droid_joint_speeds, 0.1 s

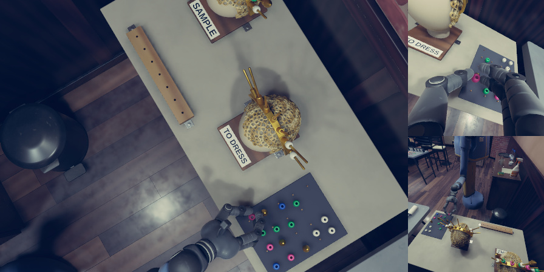R joints -4 5 51 111 5 -61 75, 484 -869 99, 41 -67 -62, -69 -67 28, 10, tips 0 -16 176, 15 15 177, -15 19 178. Torso joints 786. Base. Camera 574 -757 1520, 9 1 -100, -2 -100 -1

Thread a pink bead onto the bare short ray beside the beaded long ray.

[0.18, 0.26, -0.27, 0.08, 0.48, -0.40, -0.07, 1.00, 0.000, 0.000, 0.000, 0.000, 0.000, 0.000, 0.000, 0.000, 0.000, -0.002, 0.000, 0.000, 0.00]
